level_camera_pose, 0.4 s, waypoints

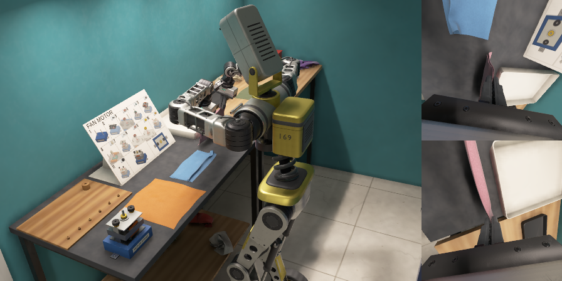R 2 841 1927, -24 96 13, -84 -27 48, 2. L -96 842 1755, -14 95 28, -84 -27 48, 3. Base. Camera 970, -3 47 88, 100 7 0
R500710732476596513416473548002 L476711689486595528416473548003 B500500500

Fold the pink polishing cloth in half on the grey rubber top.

R506717729472595516418468547000 L481717686481593531418468547000
